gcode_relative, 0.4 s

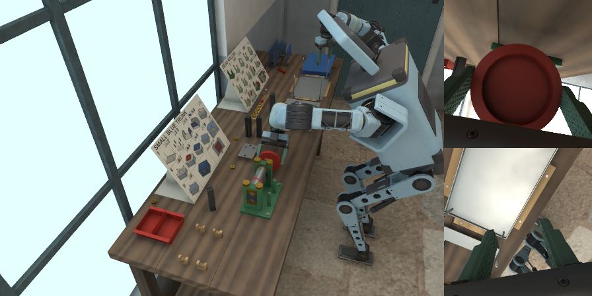R 381 -393 205, 0 0 -100, -75 -67 -1, 52. L 459 387 69, -2 84 -54, -100 -3 -1, 99. Base. Camera 133 1520 1083, 34 -70 -62, -92 -38 -7

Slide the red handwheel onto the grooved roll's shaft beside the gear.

T2 G91 G1 X-0.7 Y6.8 Z-2.5 A0.0 B0.0 C0.0 S87.0
